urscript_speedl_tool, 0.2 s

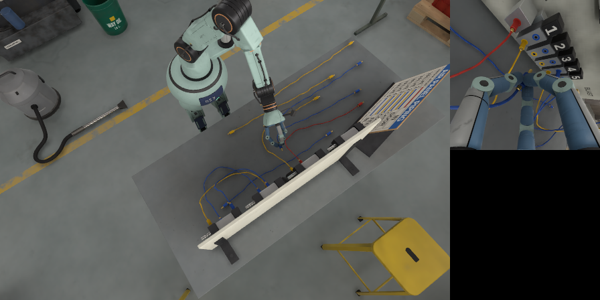R 152 1093 452, 26 54 -80, -73 -43 -53, 5, tips 0 -11 146, 6 3 143, -10 10 146. Base. Camera 2083, -8 93 36, 100 8 0

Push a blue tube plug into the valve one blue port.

speedl(in_tool([0.035, 0.023, 0.076, 0.48, 0.21, -0.28]), a=5)
rq_move(255)
set_thumb([0.000, 0.005, -0.005])
set_index([-0.010, -0.006, -0.005])
set_middle([0.014, -0.005, -0.010])
set_base([0.000, 0.000, 0.00])
